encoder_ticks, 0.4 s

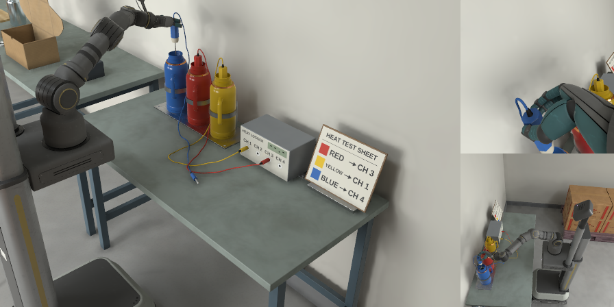R joints -10 57 48 59 66 -60 -12, 702 282 395, 80 43 -41, 47 -88 -1, 26, tips 13 19 104, 18 56 105, 3 58 105. Torso joints 578. Base. Camera -504 -1438 1083, 56 64 -53, 75 -66 1
1935,2700,2596,2721,2800,1368,1908,26,13,19,104,18,56,105,3,58,105,578,0,0,2048

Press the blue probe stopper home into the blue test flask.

1939,2760,2580,2755,2723,1369,2002,11,14,38,99,17,42,101,3,51,103,579,0,0,2048
